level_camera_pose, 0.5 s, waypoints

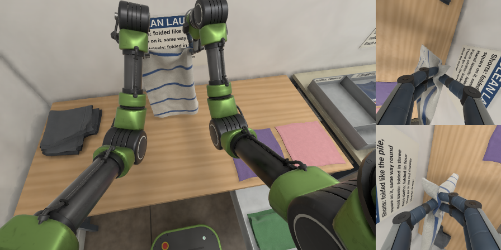R 19 417 671, -6 94 34, 45 33 -83, 0, tips 0 -9 143, 12 8 144, -12 8 144. L -177 414 636, -6 94 34, -30 -34 89, 0, tips 0 7 145, 12 -8 146, -12 -9 146. Base. Head -10 55. Camera 1711, 0 82 57, 100 0 0
R505604418494594534545533417000t500500500i500500500m500500500 L456604409494594534470466589000t500500500i500500500m500500500 B500500500 E500500

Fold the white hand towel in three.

R504604417494594534545533417000t500517491i500488495m500487494 L455603409494594534470466589000t500477486i500519491m500519491 B499501500 E500501
